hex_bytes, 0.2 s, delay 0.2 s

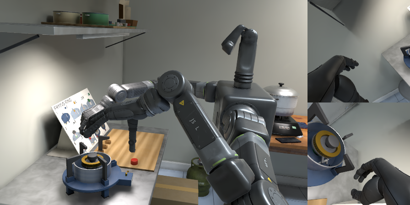R -271 471 1075, -35 92 16, -58 -8 -81, 23, tips 15 28 124, 24 65 126, 6 66 126, -10 40 66, -21 39 59. L -95 287 622, -29 95 5, 94 30 -15, 96, tips 15 12 123, 21 -106 124, 4 -106 125, -13 -107 122, -28 -104 102. Base. Camera 1510, 2 28 96, 100 -5 0

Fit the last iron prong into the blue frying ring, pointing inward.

7BB641857764823662C3A8008008008008008008008008008008008008008008007FA802800800800800000800800800800800800800800800800800800800800800800800800
